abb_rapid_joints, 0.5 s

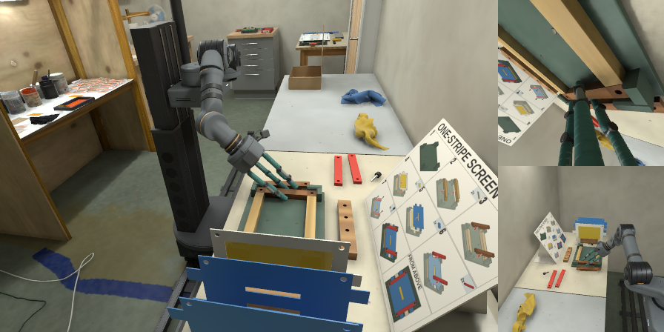R joints 15 65 70 68 45 62 -52, 502 -494 37, 71 1 -70, -70 -1 -71, 39. Torso joints 771. Base. Camera 583 -1224 572, -22 83 -52, 97 21 -7
MoveAbsJ [14.8,65.2,69.7,68.4,44.5,62.2,-51.6], vmax, fine, tool0;
g_MoveTo 39.3;
Set_torso [770.6];
Set_base [0.0,0.0,0.0];

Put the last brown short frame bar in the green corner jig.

MoveAbsJ [13.7,67.0,65.5,71.2,43.0,63.4,-50.8], vmax, fine, tool0;
g_MoveTo 40.1;
